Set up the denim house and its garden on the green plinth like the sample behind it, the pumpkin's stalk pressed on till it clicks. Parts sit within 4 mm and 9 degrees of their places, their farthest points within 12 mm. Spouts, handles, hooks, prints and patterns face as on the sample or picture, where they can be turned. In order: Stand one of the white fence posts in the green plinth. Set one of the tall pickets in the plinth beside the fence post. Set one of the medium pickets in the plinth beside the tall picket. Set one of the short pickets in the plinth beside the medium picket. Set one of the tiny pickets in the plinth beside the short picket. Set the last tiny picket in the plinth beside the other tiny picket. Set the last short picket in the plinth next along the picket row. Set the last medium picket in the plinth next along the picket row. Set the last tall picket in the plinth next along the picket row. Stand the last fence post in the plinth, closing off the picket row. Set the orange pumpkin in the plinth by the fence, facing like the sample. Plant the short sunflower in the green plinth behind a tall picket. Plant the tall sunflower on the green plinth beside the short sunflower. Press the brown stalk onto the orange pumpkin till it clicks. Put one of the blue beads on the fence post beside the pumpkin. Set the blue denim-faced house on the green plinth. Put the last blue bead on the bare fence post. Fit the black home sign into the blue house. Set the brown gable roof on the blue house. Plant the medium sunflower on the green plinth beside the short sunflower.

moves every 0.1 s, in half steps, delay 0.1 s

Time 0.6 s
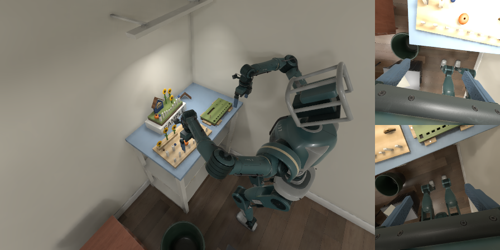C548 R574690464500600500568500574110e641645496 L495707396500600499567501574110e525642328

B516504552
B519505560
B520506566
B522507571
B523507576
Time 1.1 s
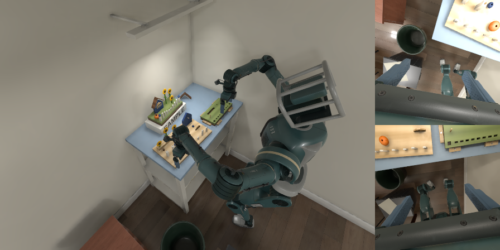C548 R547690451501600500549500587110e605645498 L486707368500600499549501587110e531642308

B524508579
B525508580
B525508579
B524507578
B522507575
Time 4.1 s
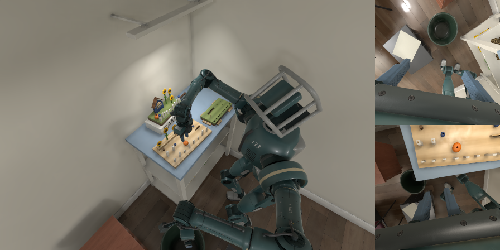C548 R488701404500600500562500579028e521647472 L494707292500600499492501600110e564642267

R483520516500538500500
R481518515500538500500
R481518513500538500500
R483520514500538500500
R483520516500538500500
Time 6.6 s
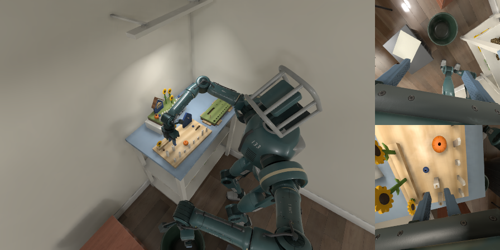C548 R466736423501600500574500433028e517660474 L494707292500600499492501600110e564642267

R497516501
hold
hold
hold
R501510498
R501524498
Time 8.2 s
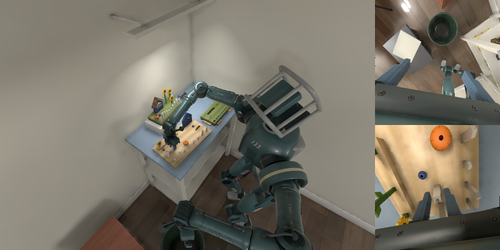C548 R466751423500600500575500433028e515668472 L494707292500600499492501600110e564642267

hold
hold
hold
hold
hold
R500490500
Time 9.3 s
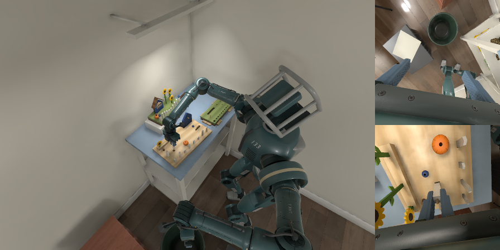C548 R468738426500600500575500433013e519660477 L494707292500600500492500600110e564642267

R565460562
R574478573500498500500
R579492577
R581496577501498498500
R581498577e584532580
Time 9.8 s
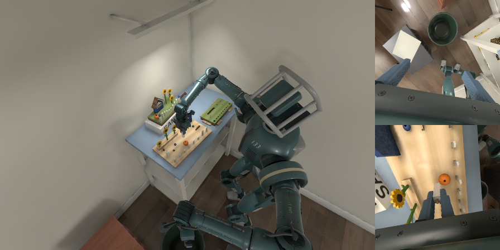C548 R488732445500600500575500434013e537659499 L494707292500600500492500600110e564642267

R578498579501498498500
R578500579
R580500579501498498500
R580498579
R580498579502498501500
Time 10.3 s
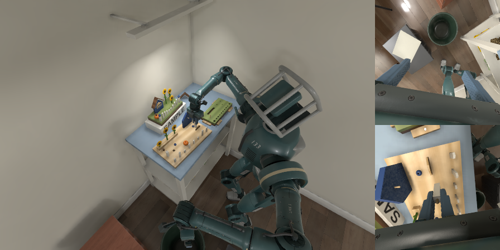C548 R509731465500600499576499435013e565673517 L494707292500600500492500600110e564642267

R580498579
R579500581501498498500
R579498581
R580500579e616554484
R580500579503498499500e618528476
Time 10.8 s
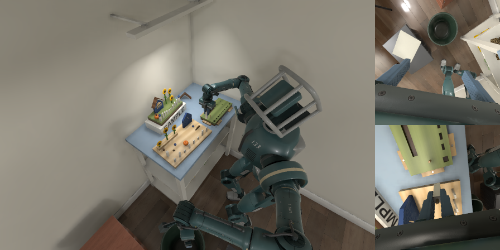C548 R531731486499600499577500436013e598693518 L494707292500600500492500600110e564642267

R581498582e612500470
R581498582e614480464
R579498581501498498500e607468460
R579496581e598452455
R579498581e581446454
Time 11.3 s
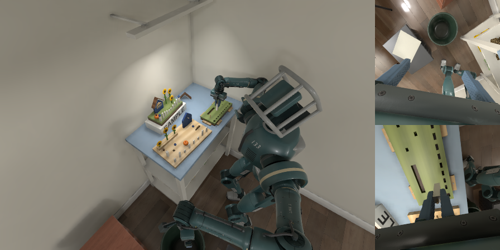C548 R553730508500600499578500438013e627688507 L494707292500600500492500600110e564642267

R578496579502498501500e569462452
R578498579e556488455
R575506576e543500461
R569518568e533504468
R554528555501498498500e519506481
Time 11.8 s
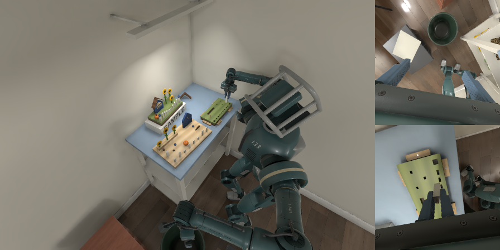C548 R573731528499600500579500438013e641684496 L494707292500600499492501600110e564642267

R537540537e510510488
R521542521e507514492
R508532509
R501520503
hold
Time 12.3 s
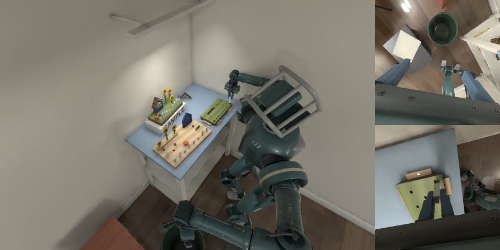C548 R579740534500600500579500439013e643686494 L494707292500600499492501600110e564642267

hold
hold
R500502500
R500506500
R501508503
R501508503
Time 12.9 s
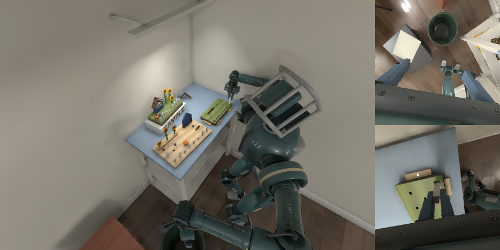C548 R579741534500600500579500439013e643686494 L494707292500600499492501600110e564642267

R499510502
R500510500
R500508500
R500508500
R500508500
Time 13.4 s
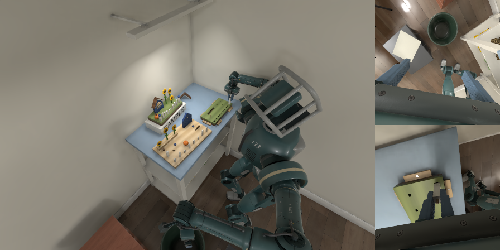C548 R579744534500600500579500439013e643687494 L494707292500600499492501600110e564642267

R500510500
R500512500
R500512500
R500514500
R500514500
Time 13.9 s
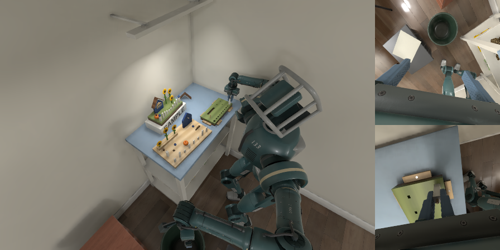C548 R579746534500600500579500439013e643687494 L494707292500600500492500600110e564642267

R500516500
R500516500
R500514500
hold
hold
R500504500
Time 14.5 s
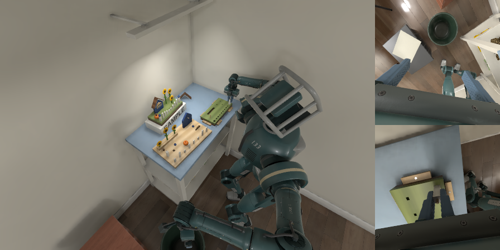C548 R579748534500600500579500439013e642687494 L494707292500600500492500600110e564642267

R500500500500500500510e501508498
hold
hold
R501498498
hold
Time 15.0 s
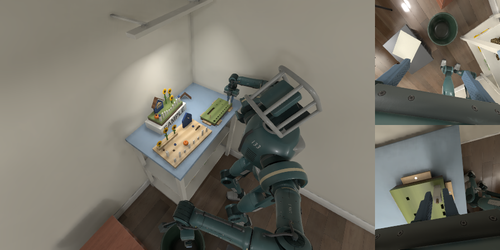C548 R579747534500600500579500439023e643688494 L494707292500600500492501600110e564642267

R500488500
R500476500
R500462500
R499452497
R490456486
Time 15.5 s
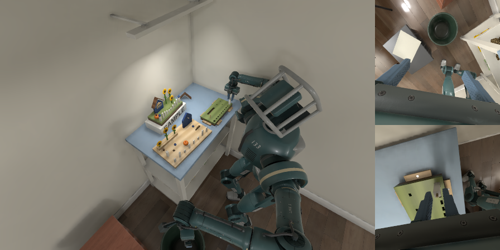C548 R579740534500600500579500439023e643685494 L494707292500600499492501600110e564642267

R479468473500500500497e497500503
R461482450500502500500
R444492430
R439500418498502499500
R438502418e465504531
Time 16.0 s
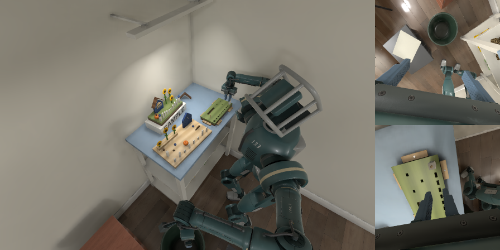C548 R567735519500600501579500438020e639684498 L494707292500600499492501600110e564641267

R436502417499502502500e462506534
R436500417499502502500e448504540
R436500415498504499500e437496547
R436502417e426494550
R436502417e414498549
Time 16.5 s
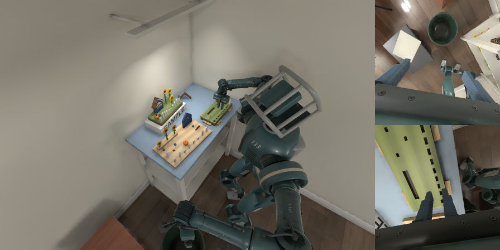C548 R550736497501600500577500436020e624684509 L494707292500600499492501600110e564642267

R436500417499502502500
R436500417
R436502415500504500500
R436502417
R438502418
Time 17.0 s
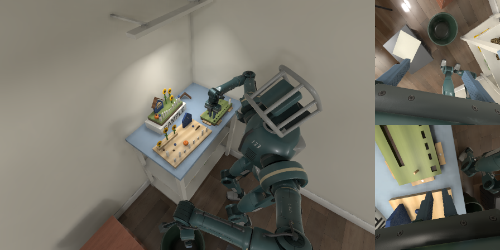C548 R533736474500600501576500435020e592681519 L494707292500600499492501600110e564642267

R440502423497502501500
R446502431
R455504442500502500500
R464510453500502500500
R476516470
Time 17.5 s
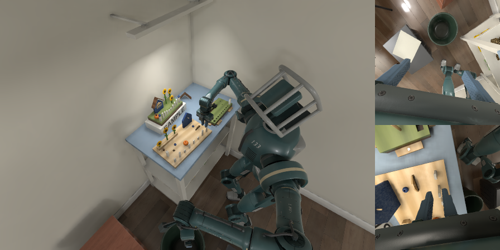C548 R519737457500600501575500434020e564679517 L494707292500600499492501600110e564642267

R486518483
R494510494
hold
hold
hold
R502514501
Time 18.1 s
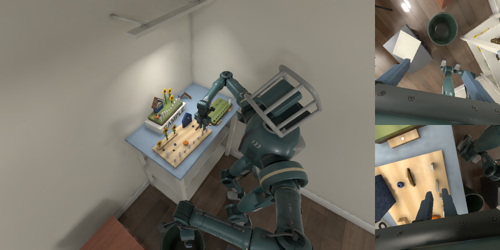C548 R517740455500600500575500433020e561679516 L494707292500600499492501600110e564642267

R501528503
R499534502498502499500
R498534499
R500528500500500500500
R500518500
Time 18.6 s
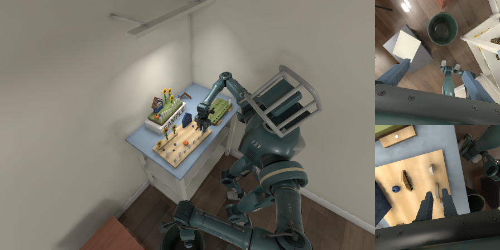C548 R518748455501600500574499433020e560681515 L494707292500600499492501600110e564642267

R500508500
hold
hold
R500500500500500500480
hold
hold
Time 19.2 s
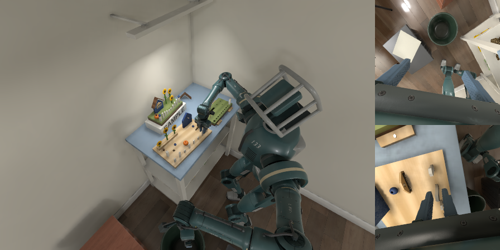C548 R518749455500600500574500433015e560681515 L494707292500600499492501600110e564642267

hold
hold
hold
R500498500
R500484500
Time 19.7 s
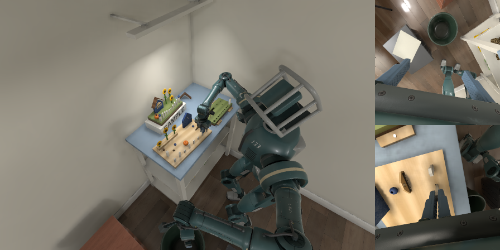C548 R518749455501600500574499433005e560681515 L494707292500600499492501600110e564642267

R500466500
R501444503
R506430508
R518428522
R532436539
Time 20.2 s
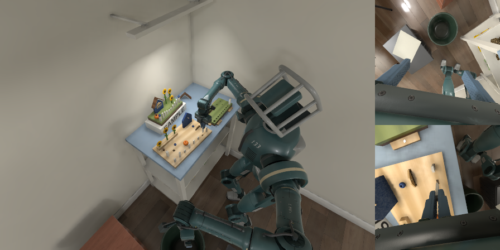C548 R519734457500600500574500433005e565679517 L494707292500600500492501600110e564642267

R546456560500498500500
R558476575e615516515
R564494583501496498500e630528505
R566506585e634530493
R566514583e630526480
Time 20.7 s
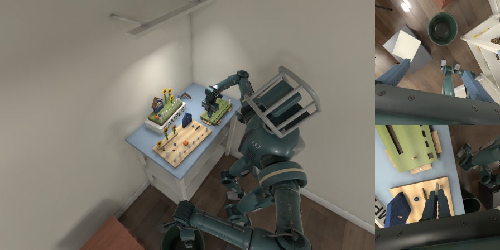C548 R534728477500600499576499435005e596683519 L494707292500600500492500600110e564642267

R566516583500498500500e623522467
R564518585502496501500e617520459
R566516585e605516453
R564516585500498500500
R564518585500496500500e578488451
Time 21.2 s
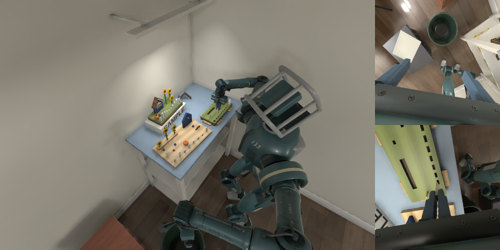C548 R552732500500600499577499436005e627688507 L494707292500600500492501600110e564642267

R564516585e567478454
R564514585e557488457
R561514580502498501500e538502464
R553514571503496499500
R543518557
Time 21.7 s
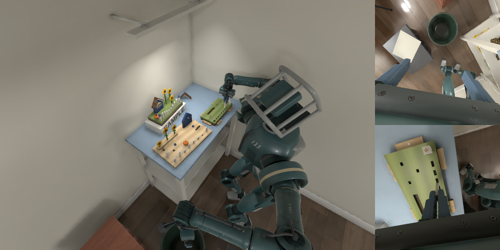C548 R569736521500600500579500438005e640686497 L494706292500600499493501600110e564642267

R533520544500498500500
R521520527
R510518514
R503510503
R502504501
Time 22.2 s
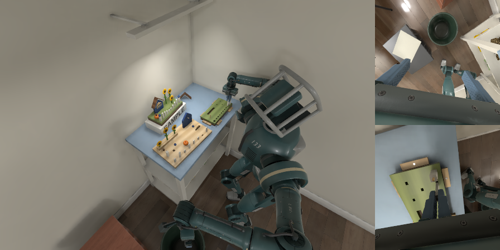C548 R574741528500600499579500439005e642686495 L494707292500600499492501600110e564642267

hold
R500500500
hold
R500502500
R499506502
R499508502
R500508500e500506500
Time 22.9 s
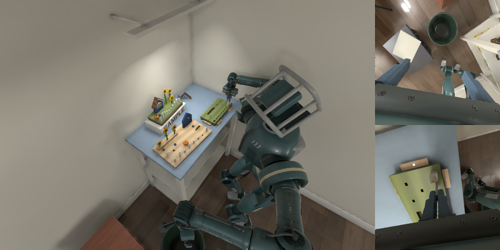C548 R574742528500600499579500439005e642686495 L494707292500600499492501600110e564642267

R500508500e501512498
R500510500e501510498
R500512500
R502514501
R502514501
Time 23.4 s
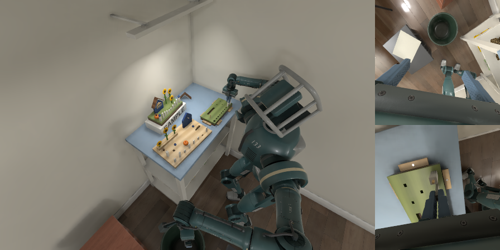C548 R574744528500600500579500439005e642688495 L494707292500600500493501600110e564642267

R502514501
R502514501
R500514500
hold
hold
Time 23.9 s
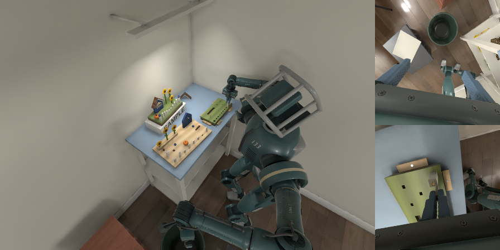C548 R574746528500600500579500439005e642688495 L494707292500600500492500600110e564642267

R502510501
hold
hold
R502504501
R502500501500500500510
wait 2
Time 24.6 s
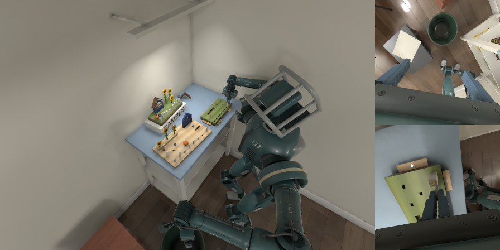C548 R574746528500600500579500439013e642688495 L494707292500600499492501600110e564642267

R500498500
hold
R498492499
R500482500
R500470500
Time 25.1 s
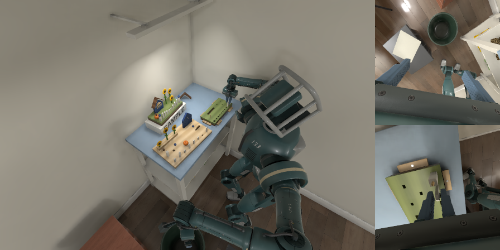C548 R574744528500600500579500439015e642687495 L494707292500600499492501600110e564642267

R499462497e497492503
R490464486e497498503
R478470470501502498505
R460484446
R443498426498502499500
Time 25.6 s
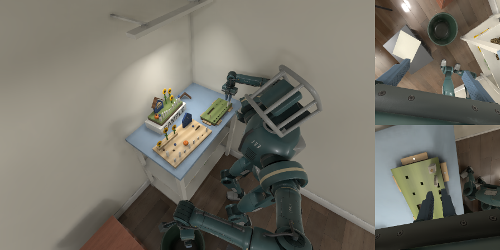C548 R569736522500600500579500438020e640685497 L494707292500600499493501600110e564642267

R436504415e465506533
R434506415500502500500e454506540
R434506415500504500500e444502545
R435504413e428500549
R435504413499504502500e418500548
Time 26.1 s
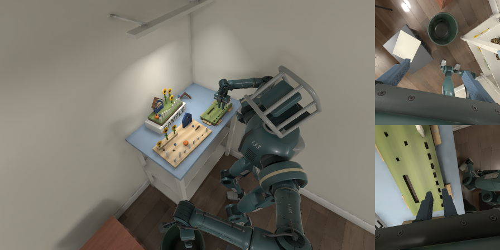C548 R552737498501600500577499437020e626685508 L494707292500600499492501600110e564642267

R434506415499504502500
R434506415
R436506415498504499500
R439504418
R443506426500504500500
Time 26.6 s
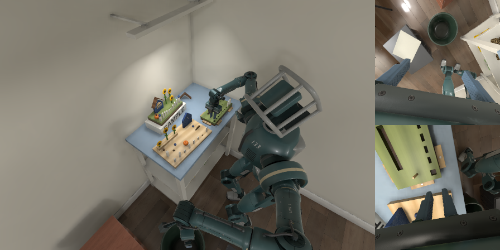C548 R534739476500600500576500434020e596682519 L494707292500600499492501600110e564642267

R453510437
R463512451
R477516468
R486518483
R495512494
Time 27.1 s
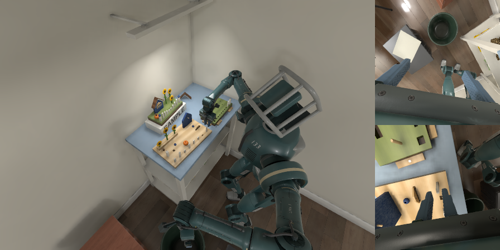C548 R526743464500600500575500434020e576680519 L494707292500600499493501600110e564642267

R499504497
R500500500
hold
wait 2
R499512502500502500500
R497524501
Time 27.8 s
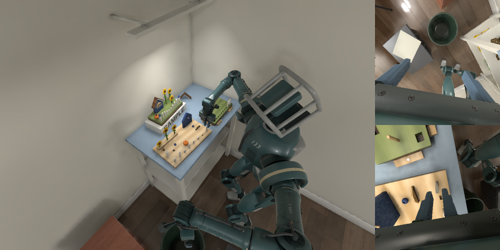C548 R526744464500600500574500433020e576680519 L494707292500600499492501600110e564642267

R498532499
R500530500
R500524500
R500516500
R500508500498500499500
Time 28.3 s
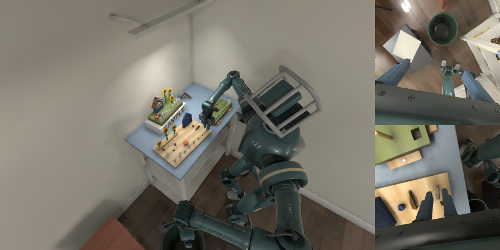C548 R525751464500600500574500433020e574681519 L494707292500600499492501600110e564642267

hold
hold
R500500500500500500480
hold
hold
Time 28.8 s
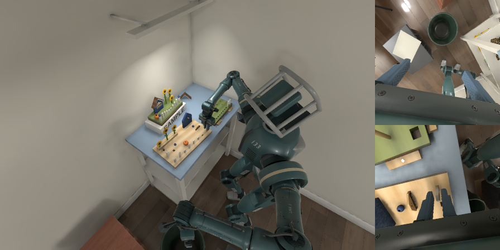C548 R525751464501600499574499433008e575681519 L494707292500600499492501600110e564642267

hold
hold
hold
R500498500
R500484500
R502470501
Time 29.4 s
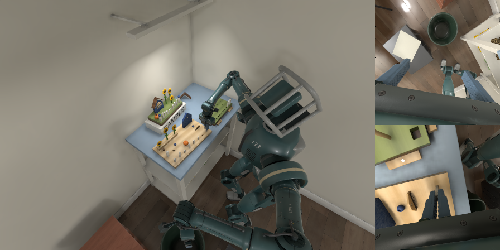C548 R525750464501600499574499433005e575681519 L494707292500600499492501600110e564642267

R508460509
R518458522
R534470544500498500500
R549482565e607514498 Le500500500
R560492577500496500500e626520487
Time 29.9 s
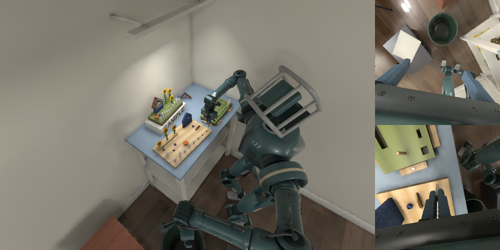C548 R532741473500600499575499434005e592681519 L494707292500600500493500600110e564642267

R562498582e627518475
R564500585503496499500
R562498584
R564498583500496500500
R562498582500496500500e586504451
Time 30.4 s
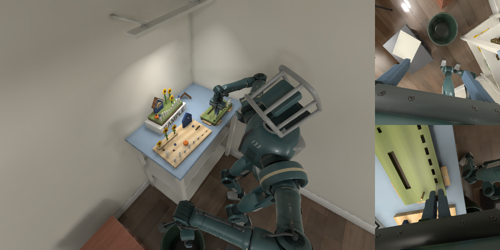C548 R549741495500600499577499436005e623684510 L494707292500600500492501600110e564642267

R562498584e573502454
R560498584502496501500e560500456
R558500577e545500462
R551502566e534496471
R542506555501498498500e523500480
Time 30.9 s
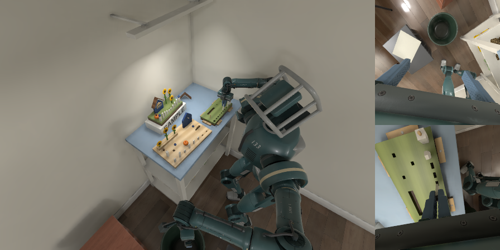C548 R565740516500600499578500438005e639684498 L494707292500600500492501600110e564642267

R531508543
R519514527500498500500
R510518514
R505510506
hold
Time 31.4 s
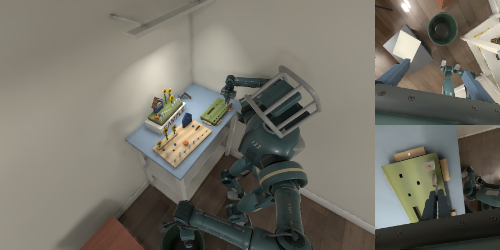C548 R570743523500600499579499439005e641684496 L494707292500600499493501600110e564642267

R500500500
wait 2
R500504500
R498506499
R497508501
R500508500
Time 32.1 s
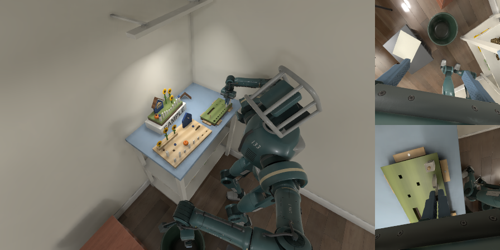C548 R570745523500600499579499439005e640685497 L494707292500600499492501600110e564642267

R500510500
R500510500
R500512500
R500512500
R500512500
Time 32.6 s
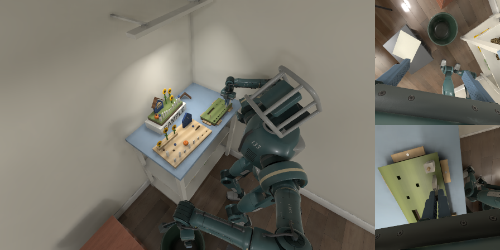C548 R570747523500600499579500439005e640685497 L494707292500600500492500600110e564642267

R500514500
R500514500
R500514500
hold
hold
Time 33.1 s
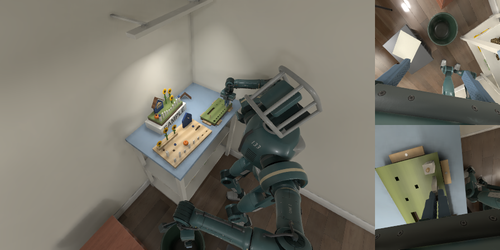C548 R570749523500600500579500439005e640685497 L494707292500600500492500600110e564642267

hold
R500504500e501510498
R500500500500500500510
hold
hold
hold
